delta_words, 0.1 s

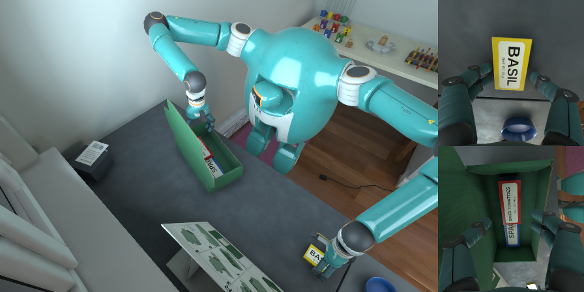R -77 700 663, -1 100 -1, 86 1 52, 68, tips 0 -43 146, 12 42 147, -12 42 147. L 345 820 199, 0 100 -1, 67 1 75, 64, tips 0 41 145, 12 -40 147, -12 -40 146. Base. Camera 838, 0 77 64, 100 -1 0

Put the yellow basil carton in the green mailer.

R open 1t500500500i500500500m500501500 L right 0 close 9t500495500i500505500m500505500
